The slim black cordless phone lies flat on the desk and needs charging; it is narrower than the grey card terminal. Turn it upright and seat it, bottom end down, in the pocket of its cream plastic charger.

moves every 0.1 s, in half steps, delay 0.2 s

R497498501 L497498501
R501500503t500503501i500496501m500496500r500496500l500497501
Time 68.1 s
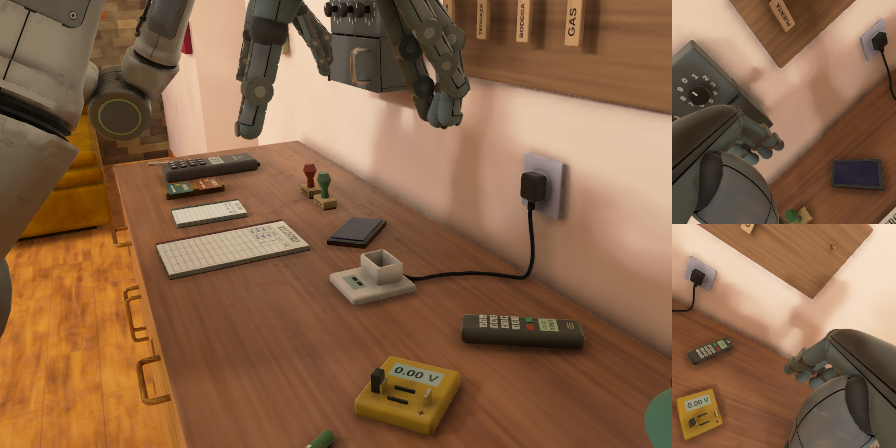C520 R499518363500600500598500519114t518487647i525624648m505625649r485625645l467623622e438529318 L476527512500600500402500481114t518513647i525376648m505376649r485375645l467377622e400539525

R505504507498498499500t500507501i500493501m500493500r500493500l500495503 L497498501
R514512516499494497500t500510501i500491500m500490500r500490500l500493504
R523520528497490496500t500510500i500491500m500490500r500490500
R538532543496484495500t500510500i500491500m500490500r500490500l501494503
R551544557494480494500t500510500i500490500m500490500r500490500l500494502
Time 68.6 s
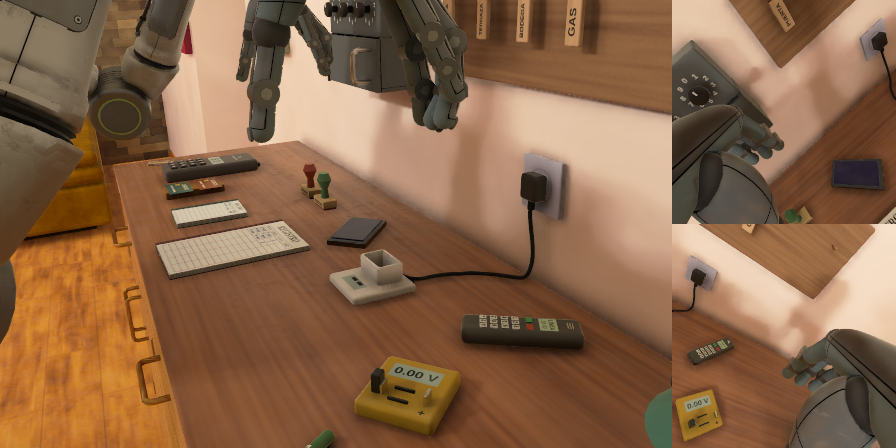C520 R500519364500600499598500520104t518495648i525616650m505617649r485618645l466618625e438530319 L476527512500600500402500481114t518513647i525376648m505376649r485375645l467377622e401539525

R563556570493474492500t500511500i500489500m500489500r500490500l500493503
R571564579491470491500t500511500i500489500m500489500r500489500l500492502
R576570583492466489500t500501500i500499500m500499500r500495500l500492501
R577574584490464488500t500505500i500498500m500499500r500496500l500493500
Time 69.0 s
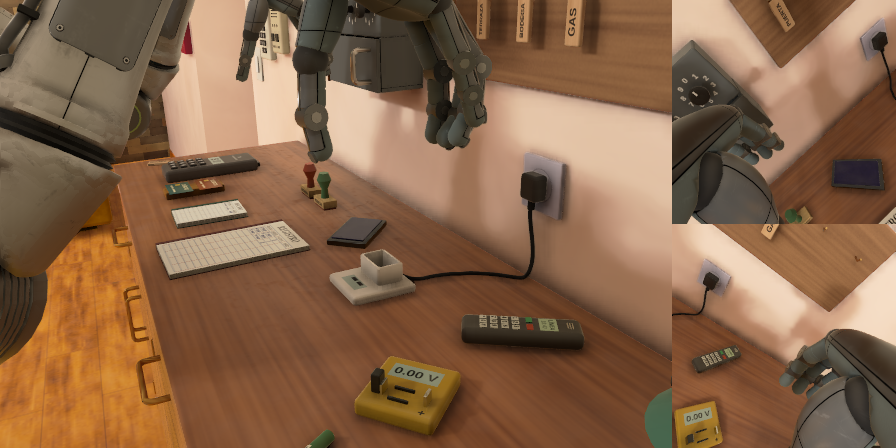C520 R506524370502600497596499528081t518506648i525605649m505606649r485606645l467610628e438534329 L476527512500600500402500481114t518513647i525376648m505376649r485375645l467377622e401539525

R576578583490462488500t500500499i500498500m500497500l500499500
R574580582490462488500t500503500l500499500
R571582579490460485500t500502500m500499500l500499500
R569584575490458485500t500508500i500496500m500499500
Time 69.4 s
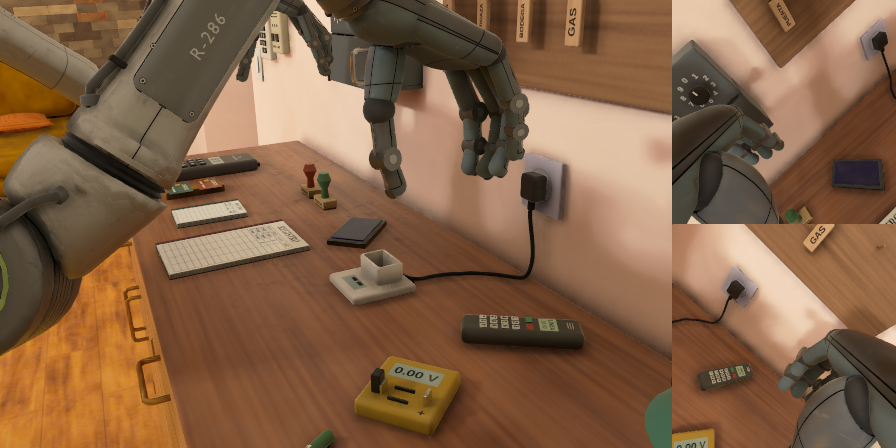C520 R519535383507600493589497545068t518513648i525599649m505600649r485598645l467600630e438538343 L476527512500600500402500481114t518513647i525376648m505376649r485375645l467377622e401539525

R564586571490458485500t500501500i500499500
R560586566490456485500
R554586560490456485500
R548586555491454484500
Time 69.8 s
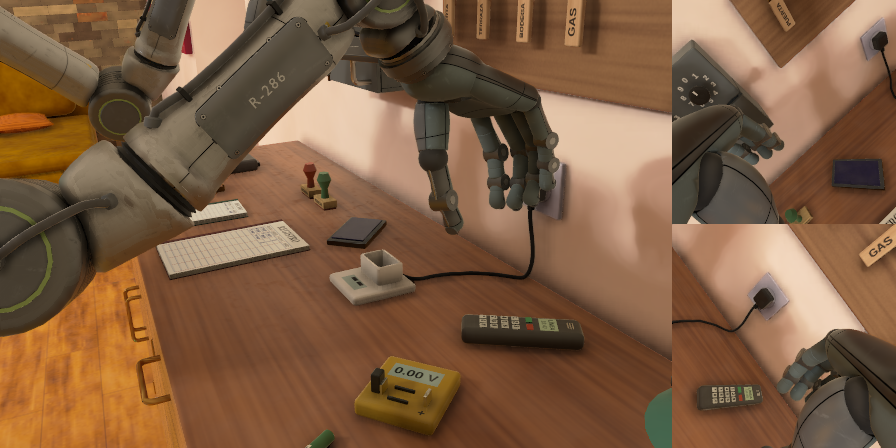C520 R533550396516598489575495566059t518519648i525594650m505596649r485597645l467599630e439538353 L476527513500600500402500481114t518513647i525376648m505376649r485375645l467377622e400539525

R543584548491454484500
R536584539490454485500
R529580531490454485500
R519578524490454485500
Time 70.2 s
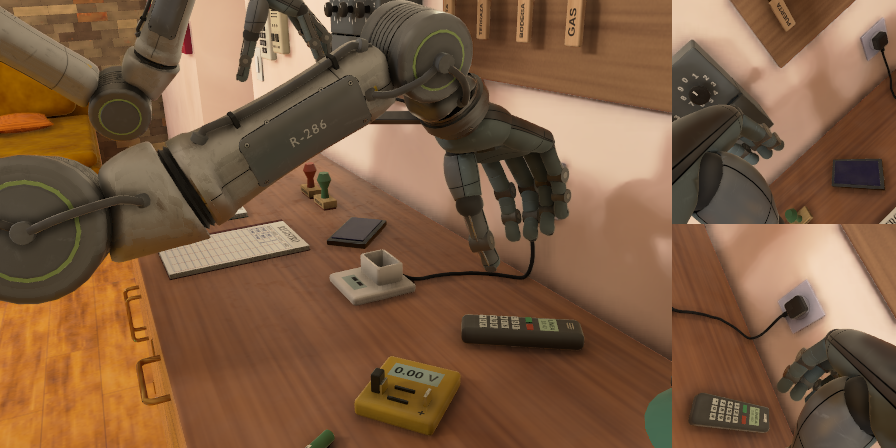C520 R542564406525596488556495583062t518516648i525595649m505596649r485597645l467599630e440535359 L476527513500600500402500481114t518513647i525376648m505376649r485375645l467377622e400539525

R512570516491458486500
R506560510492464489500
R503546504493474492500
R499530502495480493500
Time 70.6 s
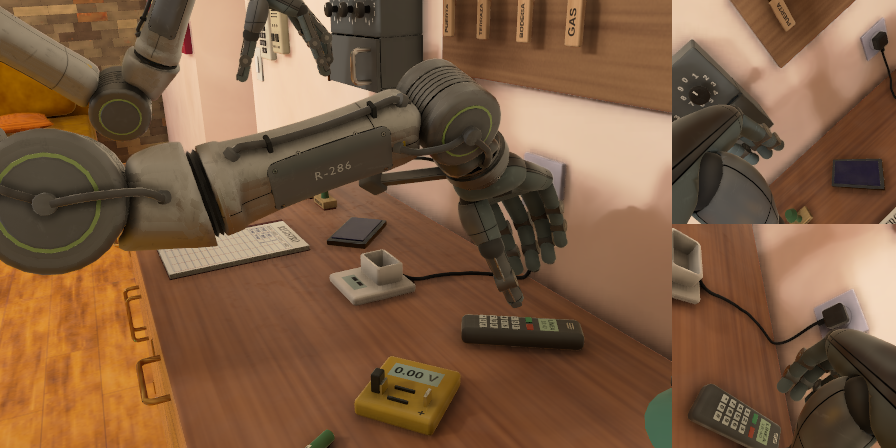C520 R547577410535593490533498594062t518516648i525595649m505596649r485597645l467599630e443532363 L476527513500600500402500481114t518513647i525376648m505376649r485375645l467377622e400539525

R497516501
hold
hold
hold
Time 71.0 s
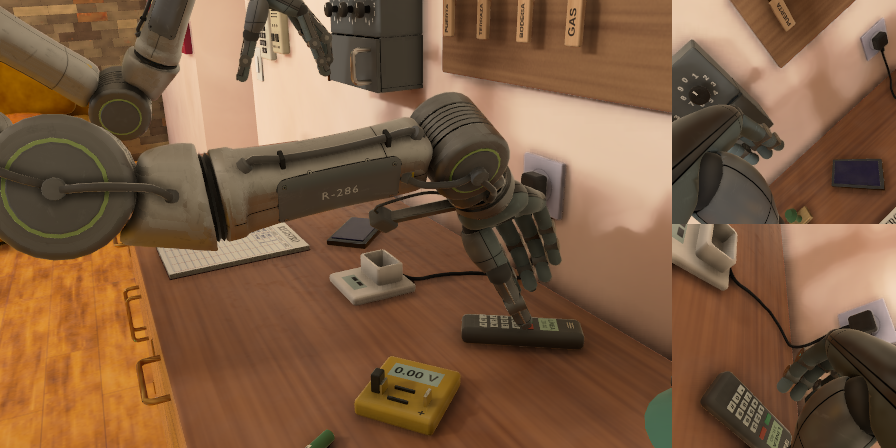C520 R548584411540591491521500598062t518516648i525595649m505596649r485597645l467599630e444530364 L476527513500600500402500481114t518513647i525376648m505376649r485375645l467377622e400539525

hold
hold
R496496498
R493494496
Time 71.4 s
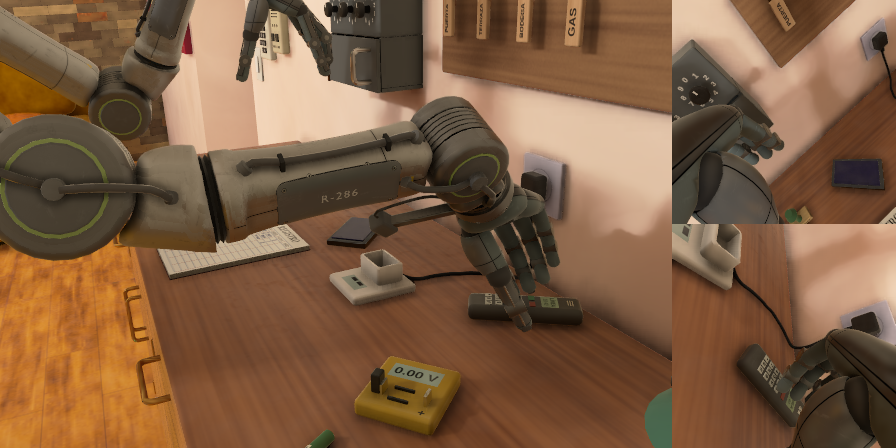C520 R548584411540591492520500598062t518516648i525595649m505596649r485597645l467599630e444530364 L476527513500600500402500481114t518513647i525376648m505376649r485375645l467377622e400539525

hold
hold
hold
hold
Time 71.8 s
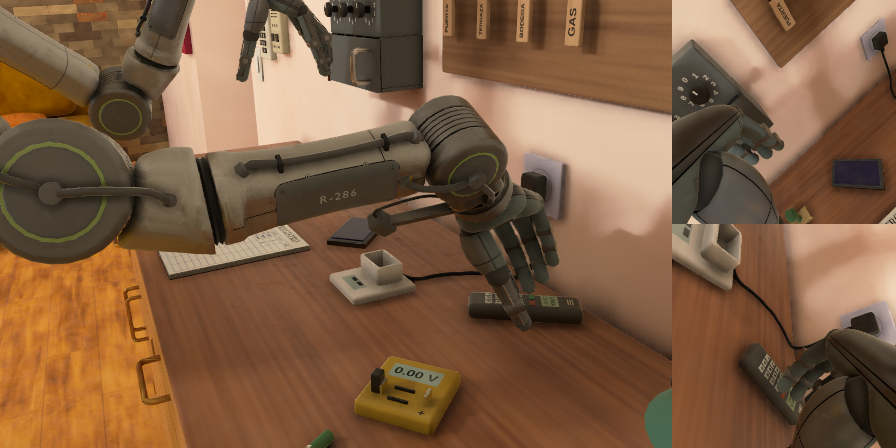C520 R547584411540591492520500598062t518516648i525595649m505596649r485597645l467599630e444530364 L476527513500600500402500481114t518513647i525376648m505376649r485375645l467377622e400539525

R497496510
R497494523499500497500
R496494546498500492500
R494496562498502487500
R495502572498502483500
R494512571496502482500
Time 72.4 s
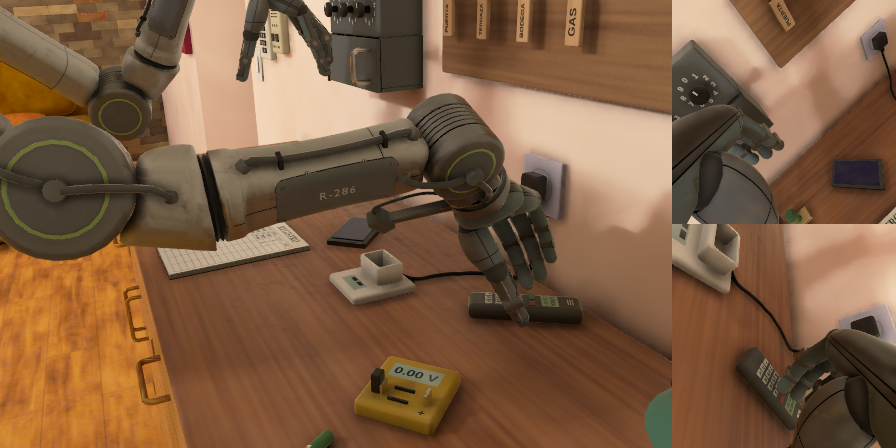C520 R547584414541591491520500598062t518516648i525595649m505596649r485597645l467599630e443530366 L476527513500600500402500481114t518513647i525376648m505376649r485375645l467377622e400539525

R496528550497502485500
R494542528t500501500i500498500m500498500r500498500l500498500
R495542509t500505500i500495500m500495500r500495500l500495500
R496532500m500495500r500495500
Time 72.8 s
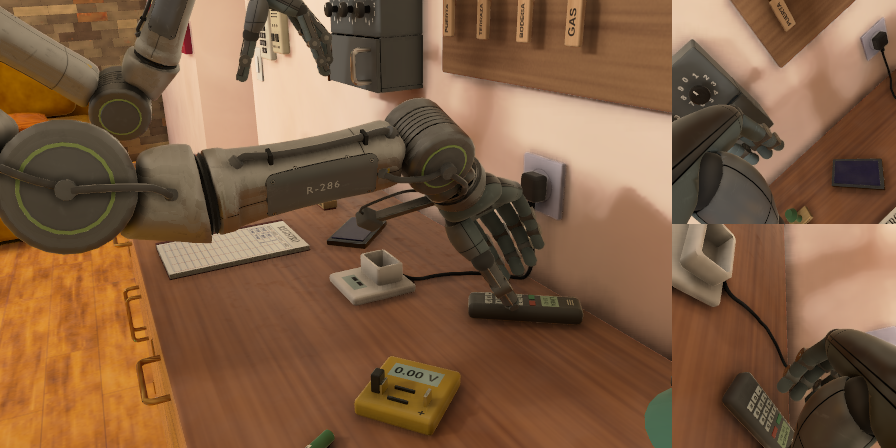C520 R548585425549587489522500598062t518516648i525595649m505596649r485597645l467599630e441532373 L476527513500600500402500481114t518513647i525376648m505376649r485375645l467377622e401539525

R496516498t500502500i500498500m500499500l500497500
R496506498t500506499i500496499m500498499
Rt500499500i500499500m500499500
Rt500503500i500497500m500498500r500495500l500495500
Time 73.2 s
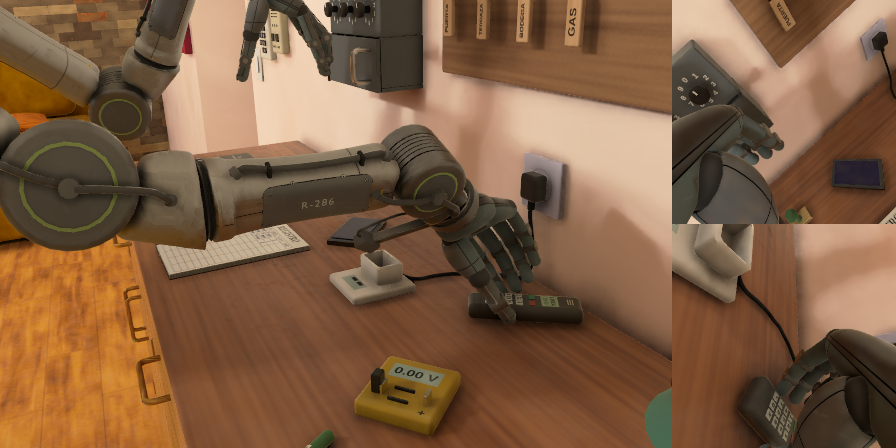C520 R548591426550586488522500598053t518520648i525591649m505591649r485592645l467594630e440532375 L476527513500600500402500481114t518513647i525376648m505376649r485375645l467377622e401539525

Rt500500501i500499500r500498500l500499500
Rt500504500i500496500m500496500r500496500l500497500
Rt500505500i500495500m500495500r500495500l500495500
Rt500505500i500495500m500495500r500495500
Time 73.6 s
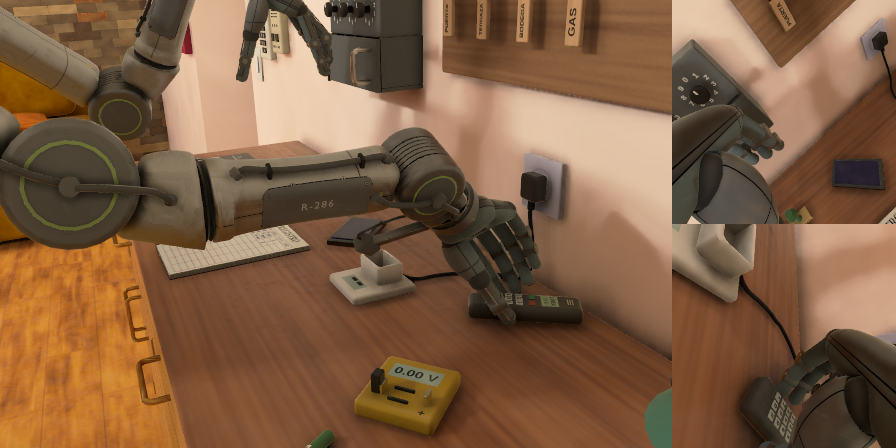C520 R548592426550586489522500598048t518523648i525588649m505590649r485588645l467591630e440532375 L476527513500600500402500481114t518513647i525376648m505376649r485375645l467377622e400539525

Rt500504500i500495500m500495500r500495500l500495500
Rt500499500i501500500m500495500r500495500l500495500
Rt500503499i500498499m499500500r500496500l500495500
Rt500509498i500496499m500500499
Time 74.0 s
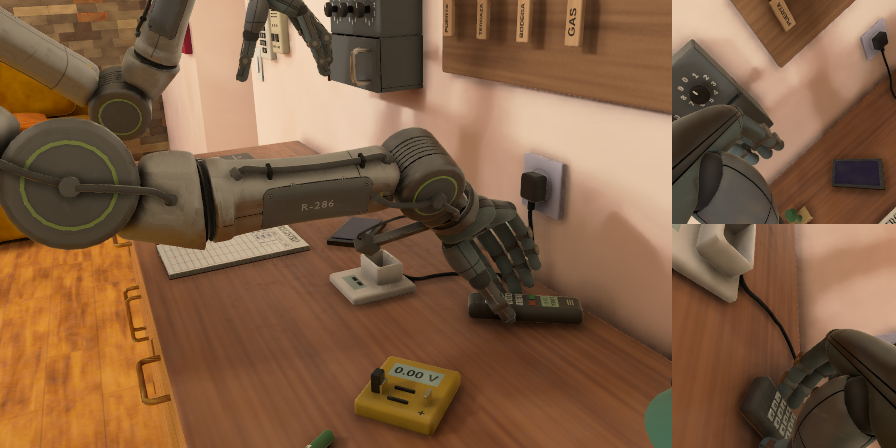C520 R548592426550586489522500598040t518526648i525584649m505584649r485583645l467586630e440532375 L476527513500600500402500481114t518513647i525376648m505376649r485375645l467377622e400539525

Rt501514497i499494499m500499499
hold
Ri500493499m500497499
Ri500492498r500499500
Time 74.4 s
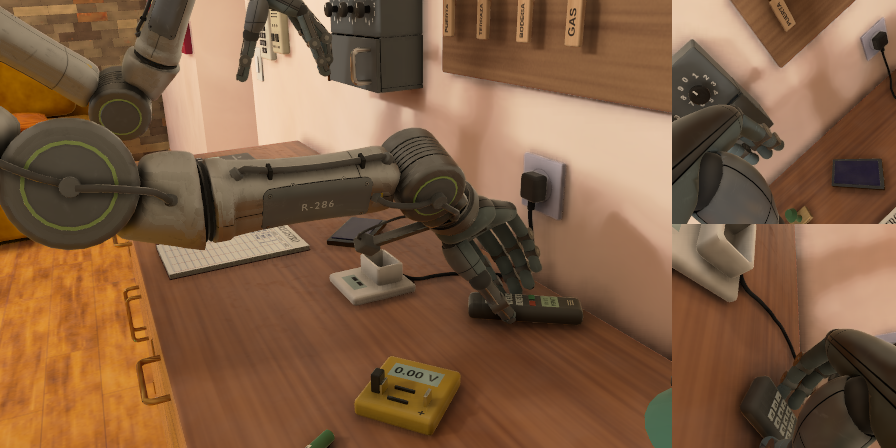C520 R548592426550586489522500598039t518528648i525583649m505584649r485579645l467581630e440532375 L476527513500600500402500481114t518513647i525376648m505376649r485375645l467377622e400539525

Rm500496499
Rt500511498
hold
hold
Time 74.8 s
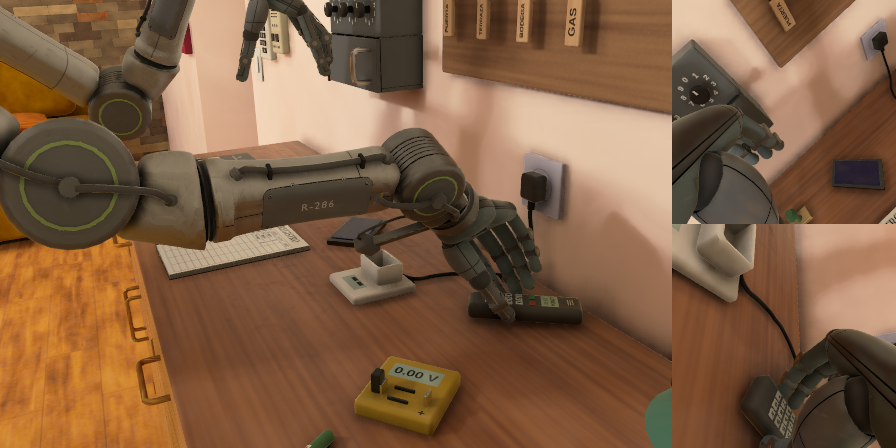C520 R548592426550586489522500598038t518528648i525583649m505584649r485578645l467581630e440532375 L476527513500600500402500481114t518513647i525376648m505376649r485375645l467377622e400539525

R490494497
R481494497500502500500
R462492495500506500500
R442492494
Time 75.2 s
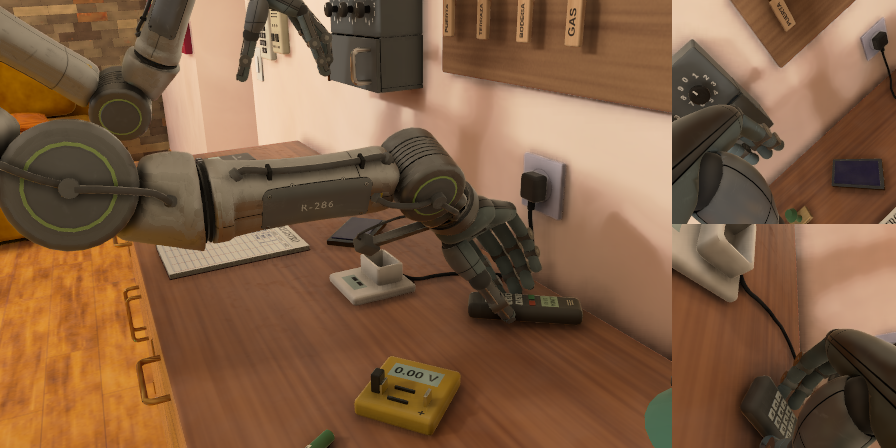C520 R547592426550586489522500598038t518528648i525583649m505584649r485578645l467581630e440532375 L476527513500600500402500481114t518513647i525376648m505376649r485375645l467377622e400539525

R420492489500508500500
R404492485500508500500
R391492483500508500500
R382494483500508500500
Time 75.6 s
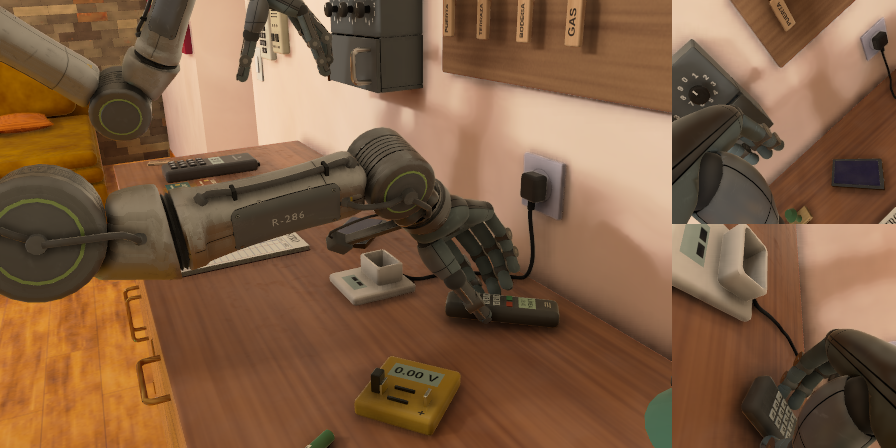C520 R539591425550586487525500597038t518528648i525583649m505584649r485578645l467581630e432542373 L476527513500600500402500481114t518513647i525376648m505376649r485375645l467377622e400539525

R376498482500508500500
R376500482500508500500
R384500484500510500500
R398500487499510502500
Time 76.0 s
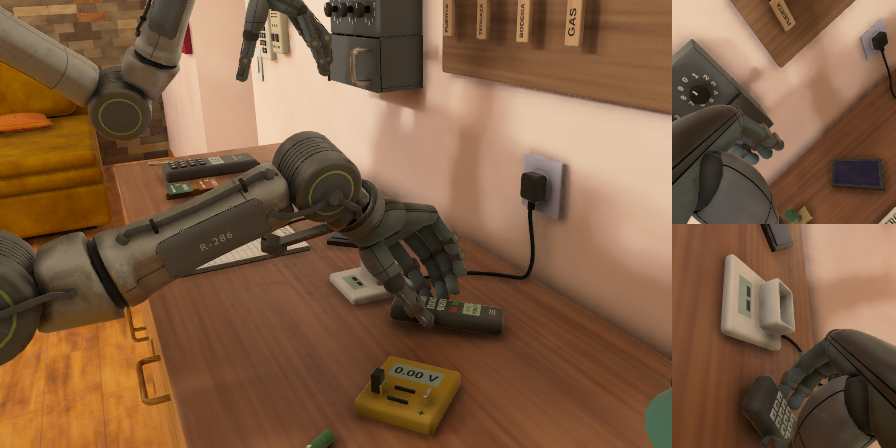C520 R520590423549586485529500596038t518528648i525583649m505584649r485578645l467581630e415557373 L476527513500600500402500481114t518513647i525376648m505376649r485375645l467377622e400539525

R422502488499508502500
R448504491499506502500
R471504496
hold
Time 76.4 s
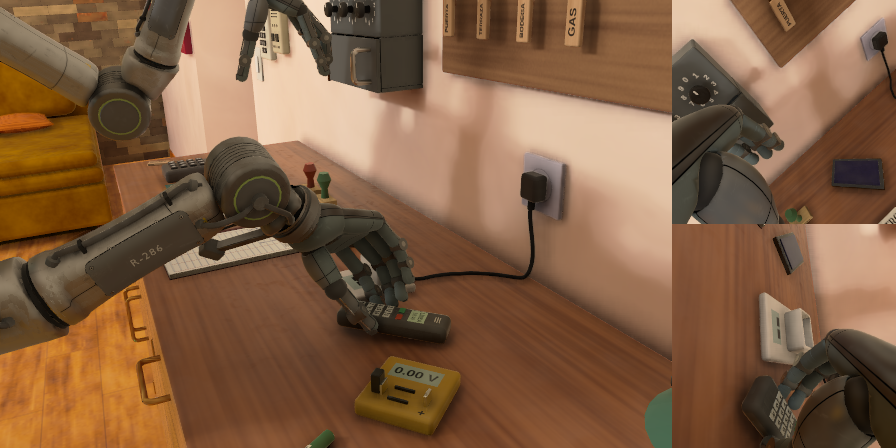C520 R505591421549586483534499594038t518528648i525583649m505584649r485578645l467581630e399566375 L476527513500600500402500481114t518513647i525376648m505376649r485375645l467377622e401539525

R494500499500502500500
hold
hold
hold
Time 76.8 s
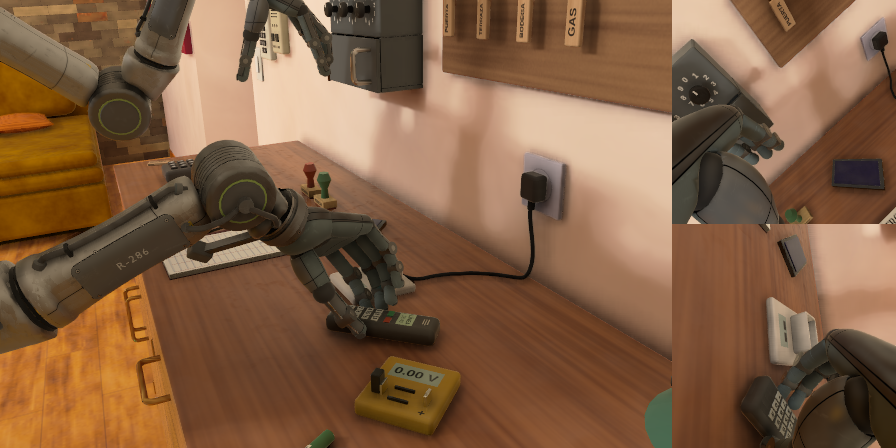C520 R503592420548586482535500594038t518528648i525583649m505584649r485578645l467581630e395567377 L476527513500600500402500481114t518513647i525376648m505376649r485375645l467377622e401539525

hold
hold
hold
R501498498
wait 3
R496498498
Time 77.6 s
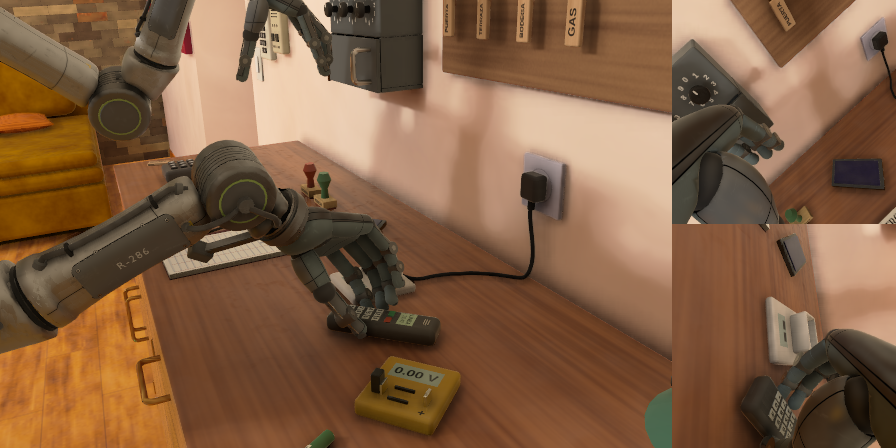C520 R503592420548586482535500594038t518528648i525583649m505584649r485578645l467581630e395567377 L476527513500600500402500481114t518513647i525376648m505376649r485375645l467377622e401539525

hold
Rt500506499i500496499m500498499
R498498499t500501500i500499500m500499500
Rt500499500i500501500m500501500r500501500l500501500
hold
Rt500499500i500501500m500502500r500502500l500502500
Ri500501500r500502500l500502500
Rt500497500i500503500m500503500r500504500l500504500
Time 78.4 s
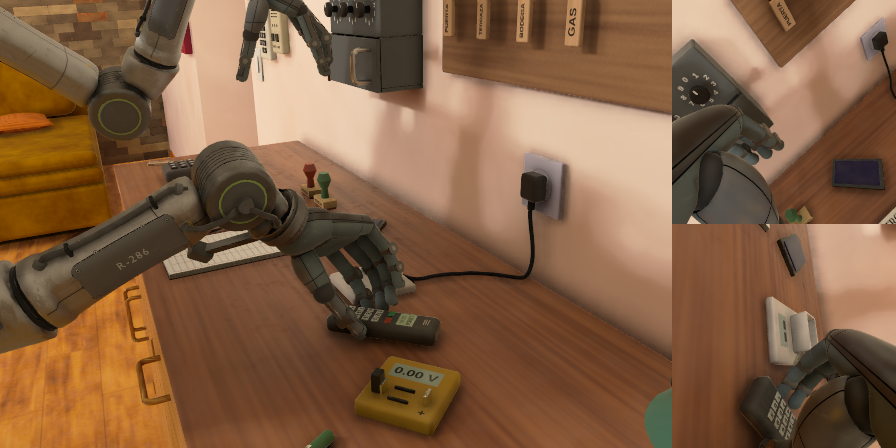C520 R503592420548586482535500594042t518526648i525585649m504586649r485580645l467582630e395567377 L476527513500600500402500481114t518513647i525376648m505376649r485375645l467377622e401539525

Ri500503500
Rm500502500r500504500l500504500
Rr500506500l500506500
R499498497499500502500t500498500i500502500m500502500r500508500l501507500
R502498496502500505500t500496500i500504500m500504500r500507500l501507500
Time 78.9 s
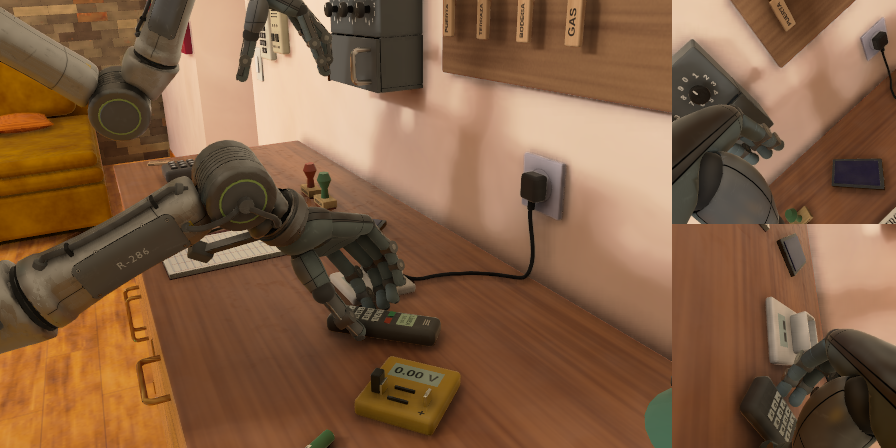C520 R503592420548586482535500594048t518523648i525588649m504588649r485584645l467587630e395567377 L476527513500600500402500481114t518513647i525376648m505376649r485375645l467377622e401539525

R507496495504500514500
R514494491508500523500r500502500
R522492489511500531500
R527492487514500537500
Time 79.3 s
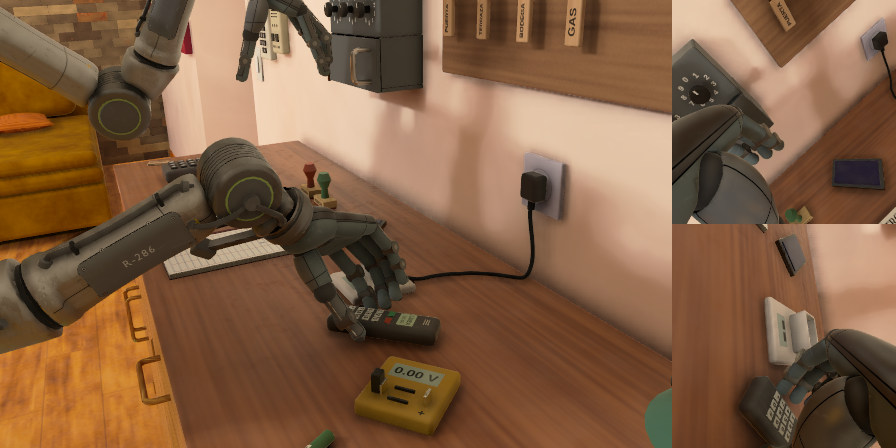C520 R503592420545588483535500594055t518520648i525592649m504592649r485592645l468595630e397566376 L476527513500600500402500481114t518513647i525376648m505376649r485375645l467377622e401539525

R528492486516502542500
R528492486518502543500
R528492486519502546500
R530494486519500546500
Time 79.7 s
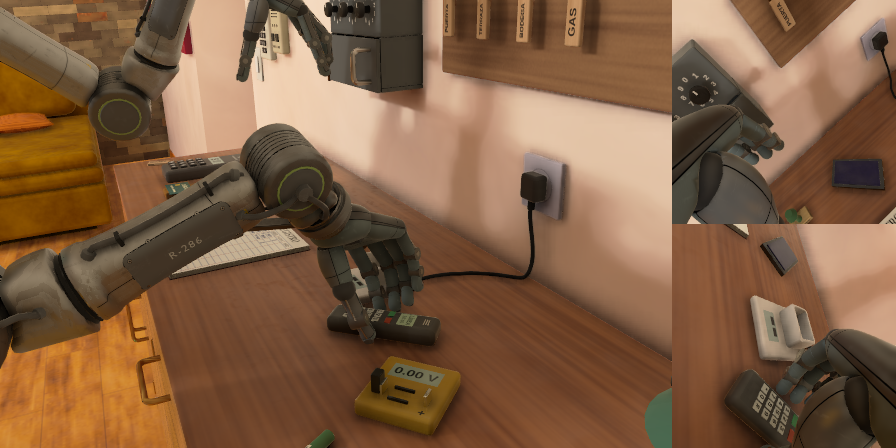C520 R507591419526596490535500594055t518519648i525592649m504592649r485593645l468595630e410561370 L476527513500600500402500481114t518513647i525376648m505376649r485375645l467377622e401539525

R530496486517500545500
R530498486518500543500
R528498486517502541500
R527498487516502538500
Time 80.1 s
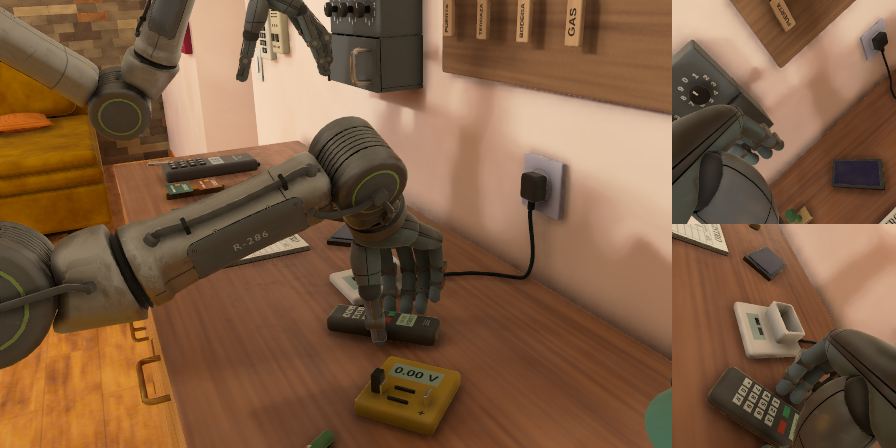C520 R511591418501600499535501594055t518519648i525592649m504592649r485593645l468595630e425551363 L476527513500600500402500481114t518513647i525376648m505376649r485375645l467377622e400539525

R522498489514502533500t500501500r500498500l500498500
R515498492510502524500t500506500i500497500m500499500
R508498493508502515500t500501500i500499500r500499500l499500500
Rt500503500i500498500l500499500
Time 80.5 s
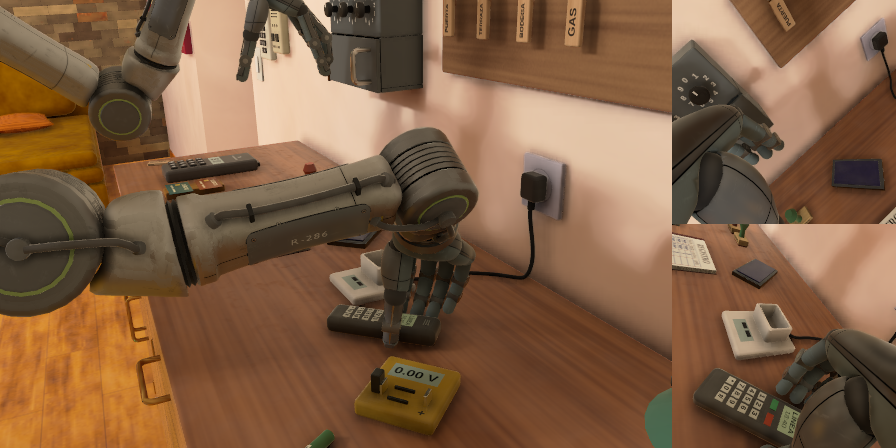C520 R514592416481598508536500593055t518520648i525592649m504592649r485592645l468594630e437539361 L476527513500600500402500481114t518513647i525376648m505376649r485375645l467377622e400539525

Rt500499500i499500500m500499500l500499500
Rt500499500i499500500l500499500
Rt500502500i500497500m500497500r500497500l500498500
Rt500504500i501495500m500495500r500495500l500496500
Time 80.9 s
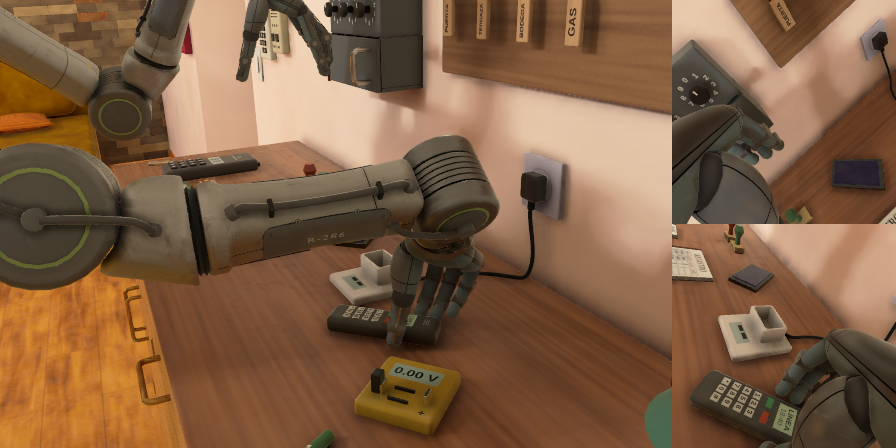C520 R515592416476597510536499593051t518522648i524590649m504591649r485591645l467593630e441534361 L476527513500600500402500481114t518513647i525376648m505376649r485375645l467377622e400539525

Rt500504500m500495500r500495500l500496500
Rt500504500i500495500m500495500r500495500l500495500
Rt500504500i500495500m500495500r500495500l500495500
Rt500504500i500499500m500495500r500495500l500495500
Rt500505499i500498499m500499499r500495500l500495500
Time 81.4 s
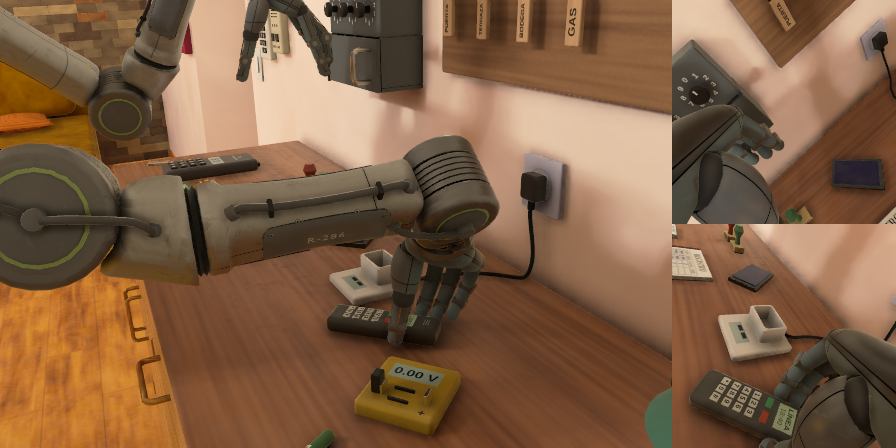C520 R515592416476597510537499593041t518526648i525585649m504585649r485585645l467588630e441534361 L476527513500600500402500481114t518513647i525376648m505376649r485375645l467377622e400539525

Rt501521495i499490497m501496498r500497499
Rt503535489i499482495m501493497r500495499
Rt503539486i499480494m500490497
Rt503539486i500478494m500489497r500495499
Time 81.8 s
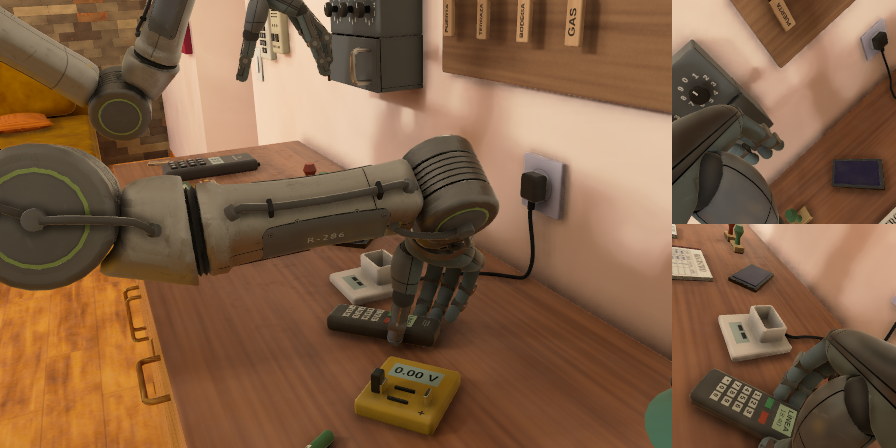C520 R515592416476597510536499593039t518526648i525583649m504583649r485582645l467582630e441534361 L476527513500600500402500481114t518513647i525376648m505376649r485375645l467377622e400539525

Rr501494498l500499500
hold
Rt502538486
hold
hold
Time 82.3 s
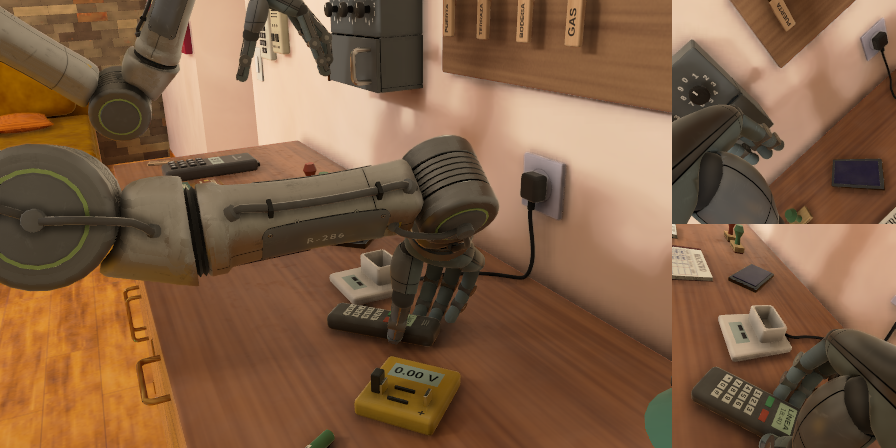C520 R515592416476597510536499593036t519529648i525583649m505582649r485581645l467581630e441534361 L476527513500600500402500481114t518513647i525376648m505376649r485375645l467377622e400539525

R496494500499498497500
R496488500502498492500
R494476499505496482500
R492460498509496475500
R489440499510492464500
R487426502511490458500
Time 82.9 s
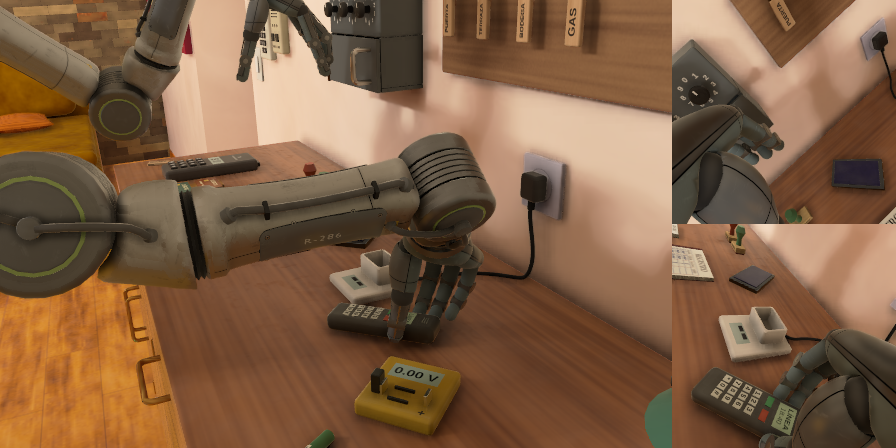C520 R515591416479597511535497593036t519529648i525583649m505582649r485581645l467580630e440536360 L476527513500600500402500481114t518513647i525376648m505376649r485375645l467377622e400539525

R486422506510488456500
R486424509510486456500
R487430511508484455500
R486434513507482454500t500538486r500495499
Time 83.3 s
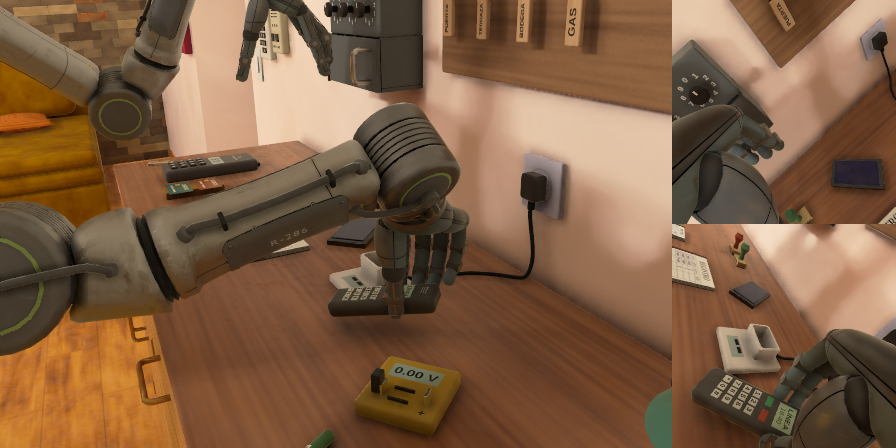C520 R515582416497599514530487594036t519529648i525583649m505582649r485581645l467580630e432545356 L476527513500600500402500481114t518513647i525376648m505376649r485375645l467377622e400539525

R487438516505482453500
R485440519505482453500
R486440522505482453500
R484442526504482454500
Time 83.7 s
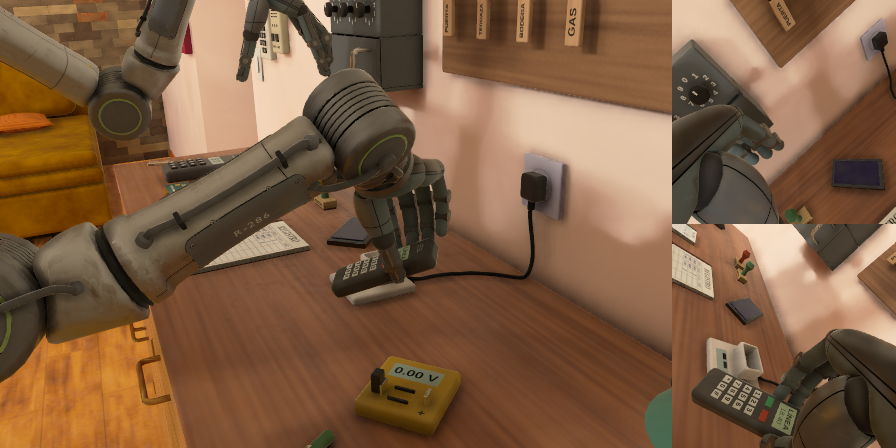C520 R514570419523595519516477596036t519529648i525583649m505582649r485582645l467580630e427550354 L476527513500600500402500481114t518513647i525376648m505376649r485375645l467377622e401539525

R484446530502482454500
R484450534502482454500
R483454541502482454500
R483458545502482454500
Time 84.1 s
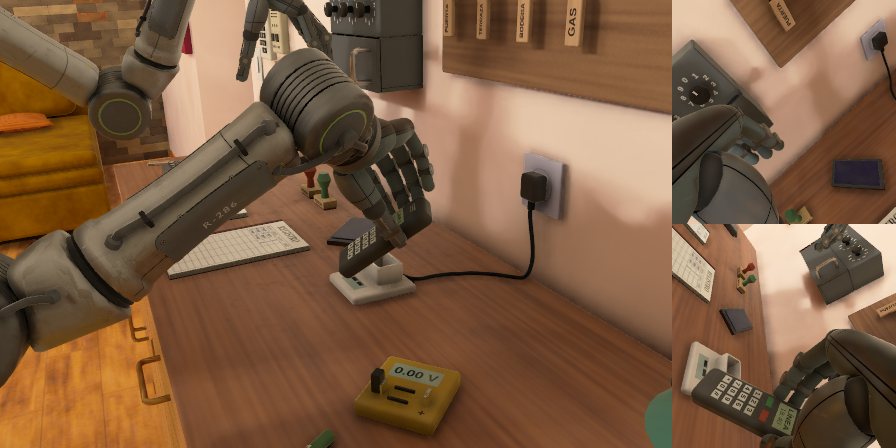C520 R513561423545586524500473596036t519529648i525583649m505583649r485582645l467580630e422554355 L476527513500600500402500481114t518513647i525376648m505376649r485375645l467377622e401539525

R482464551500482453500
R482472556500482453500
R480482559500482453500
R481488562499484452500
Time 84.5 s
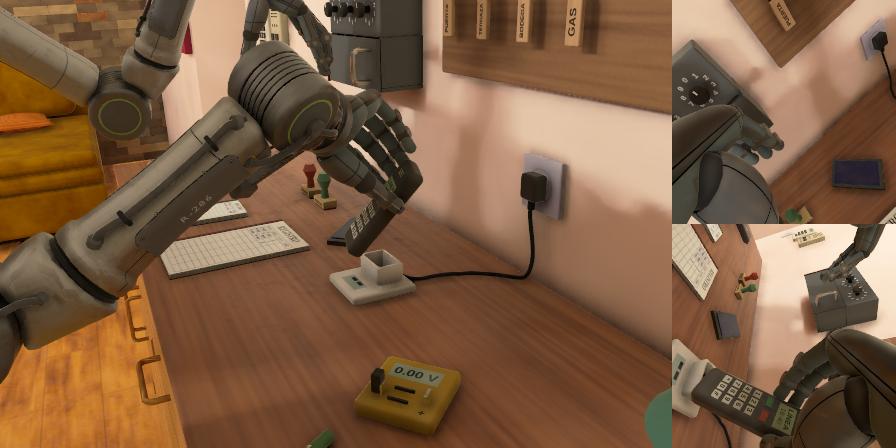C520 R511554430563572530483475595036t519529648i525583649m505583649r485582645l467580630e417558360 L476527513500600500402500481114t518513647i525376648m505376649r485375645l467377622e401539525

R480500564497486451500
R480512564494488452500
R482524559493488453500
R485532549490490454500
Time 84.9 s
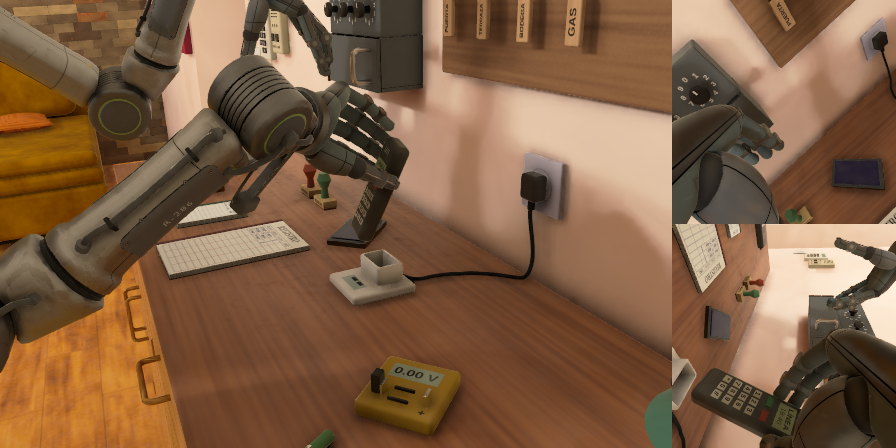C520 R510551440576554536469482593036t519529648i525583649m505583649r485582645l467580630e410561369 L476527513500600500402500481114t518513647i525376648m505376649r485375645l467377622e401539525

R488536535489494460500
R490532522488496467500
R493526510490498476500
R495516504493498483500
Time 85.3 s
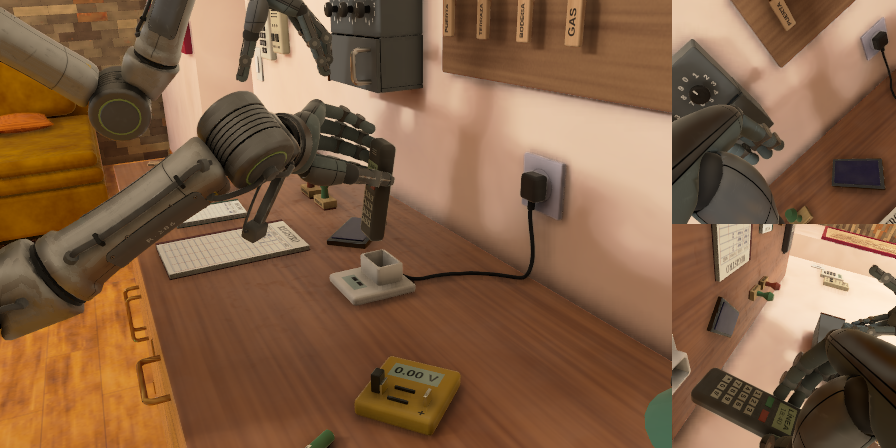C520 R508555449586535538461496592036t519529648i525583649m505583649r485582645l467580630e402564377 L476527513500600500402500481114t518513647i525376648m505376649r485375645l467377622e401539525

hold
R496504498
R497500496
hold
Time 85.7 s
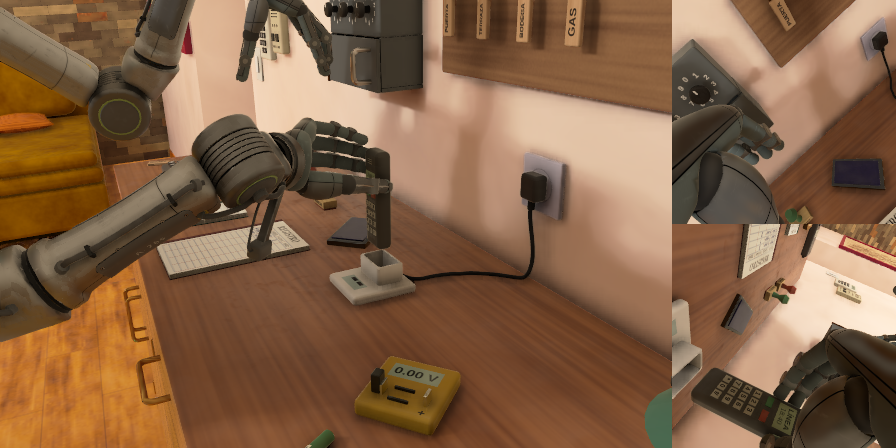C520 R508558451589527537460505592036t519529648i525583649m505583649r485582645l467580630e398565379 L476527513500600500402500481114t518513647i525376648m505376649r485375645l467377622e401539525

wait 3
Rt500538487r501493498
hold
R497496496
hold
hold
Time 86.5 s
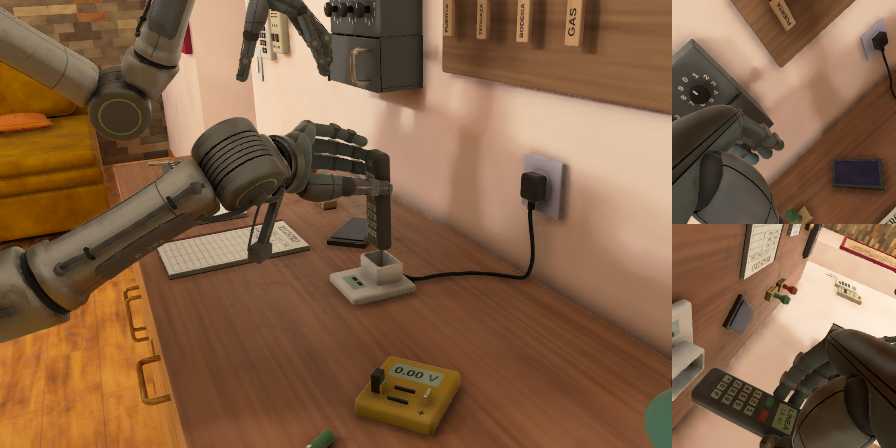C520 R507559451589527537460505592036t519529648i525583649m505582649r486582645l467580630e398565379 L476527513500600500402500481114t518513647i525376648m505376649r485375645l467377622e401539525

hold
R499500497500502500500
R501504498
R501512498
R502520496500502500500
R500526496
R500528496
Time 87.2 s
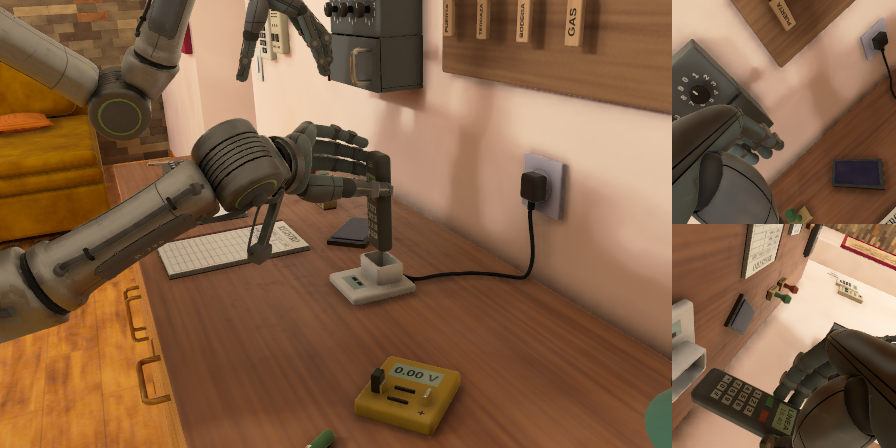C520 R508559450589527537461505592036t519529648i525583649m505582649r486582645l467580630e397565379 L476527513500600500402500481114t518513647i525376648m505376649r485375645l467377622e401539525

R497528496
R497528496
R496526498t499538486r500494498
R498520499
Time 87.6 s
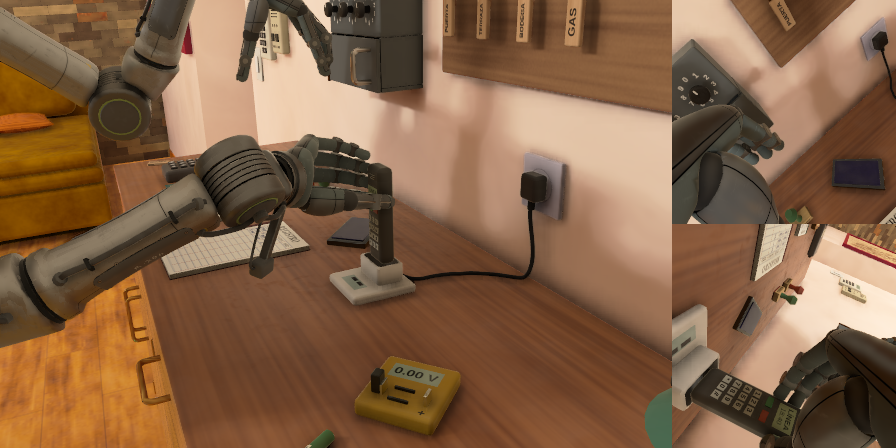C520 R508564450589527536461505592036t519529648i525583649m505582649r486582645l467580630e396566379 L476527513500600500402500481114t518513647i525376648m505376649r485375645l467377622e401539525

R498516499
hold
R497504496
hold
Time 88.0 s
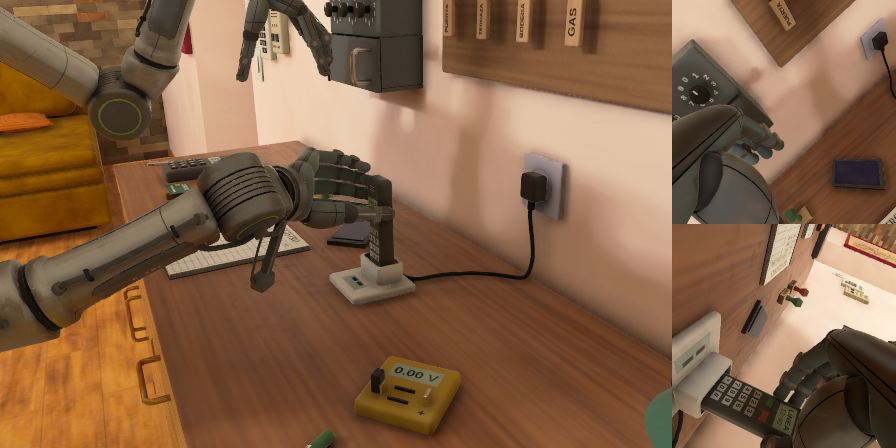C520 R508568450589527536461505592036t518529648i525583649m505583649r485582645l467580630e395566378 L476527513500600500402500481114t518513647i525376648m505376649r485375645l467377622e401539525

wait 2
Rt500529491i499484496m500492498r501495499
Rt500510498i500494499m500497499r500498500
Rt500499500i500501500m500501500r500501500
Rl500501500
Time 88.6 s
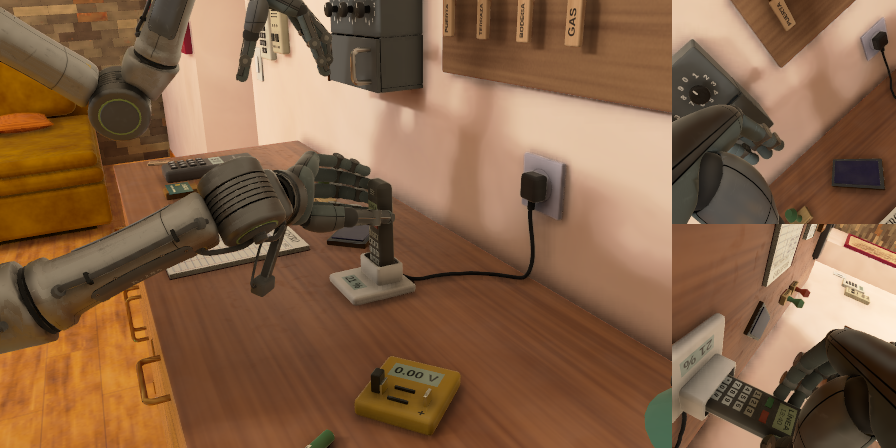C520 R508569450589527536461505592037t518529648i525583649m504583649r485582645l467580630e395567378 L476527513500600500402500481114t518513647i525376648m505376649r485375645l467377622e401539525

R498498499i500501500m500501500r500501500l500502500
Rt499500500i500501500m500501500r500501500
Rt499498500i500503500m500503500r500503500l500504500
Rt500493500i500507500m500506500r500506500l500508500
Rt500495500i500505500l500510500
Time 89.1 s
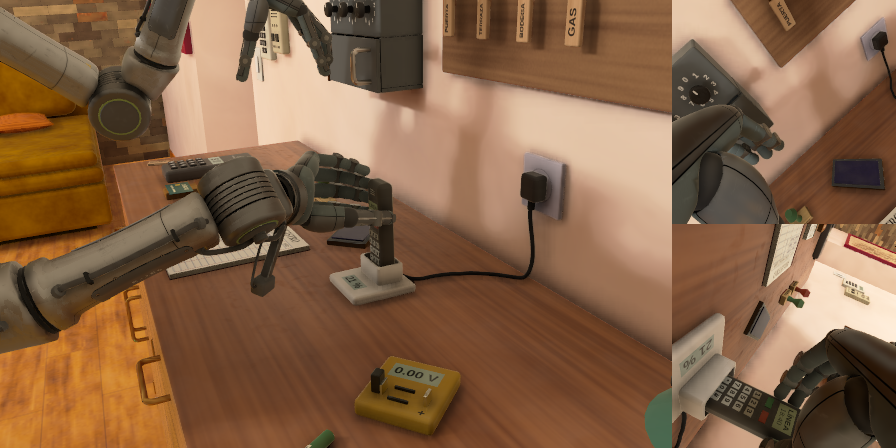C520 R508569450589527536461505592042t518526648i525585649m504585649r485584645l467582630e395567378 L476527513500600500402500481114t518513647i525376648m505376649r485375645l467377622e401539525

Rt500498500i500502500m500502500
Rr500502500
R496492495t500497500i500503500m500503500r500505500l501505500
R489482494t500493500i500507500m500507500r500508500l501507500
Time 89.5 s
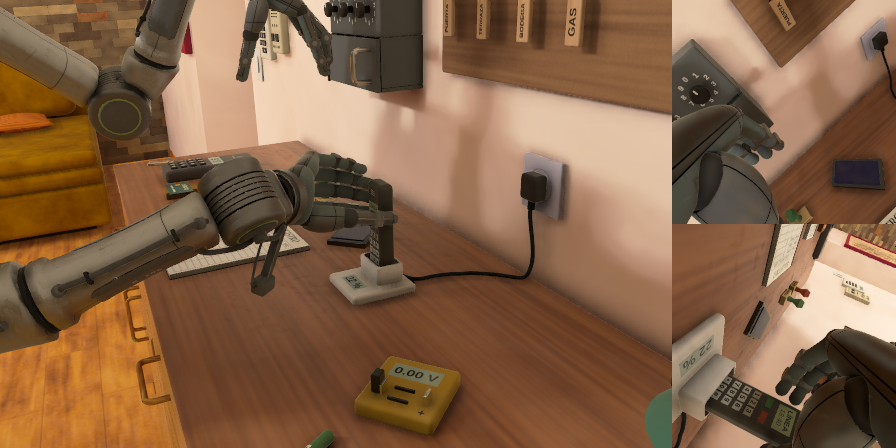C520 R508569450589527536461505592052t518521648i525590649m504590649r485590645l467592630e395567378 L476527513500600500402500481114t518513647i525376648m505376649r485375645l467377622e401539525

R482464491t500490500i500510500m500510500r500510500l500510500
R476444490t500489500i500511500m500511500r500510500l501507500
R473424488t500490500i500509500m500509500r500509500l500508499
R473410488
